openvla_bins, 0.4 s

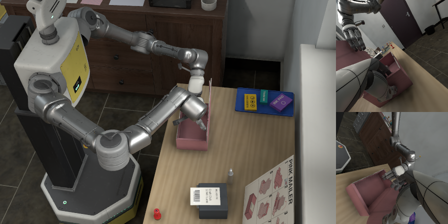R 132 31 1713, 35 57 74, -17 -74 65, 79, tips 11 3 134, 24 99 135, 6 99 135, -11 100 131. L 116 -23 1961, 5 83 56, 16 -56 81, 7, tips 18 -44 132, 24 -73 134, 6 -62 138, -11 -47 61. Base. Camera 2259, -6 -65 -76

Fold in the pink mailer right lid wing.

142 143 130 126 109 105 197 128 128 128 128 128 128 128 128 128 128 128 128 128 128 128 128 128 128 0 129 127 127 128 128 128 128 128 128 128 128 128 128 128 128
